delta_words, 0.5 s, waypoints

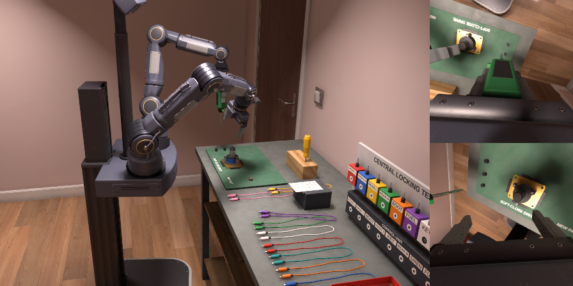R 88 623 1814, -23 88 41, 51 47 -72, 110. L 35 532 1962, 0 100 0, -41 0 91, 42. Base. Camera 830, 0 36 93, 100 -1 0

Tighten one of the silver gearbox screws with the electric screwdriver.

R up 22 near 6 tipaway 5 cw 9 tipleft 5 L right 10 up 12 near 55 tipaway 0 close 10 B500500500
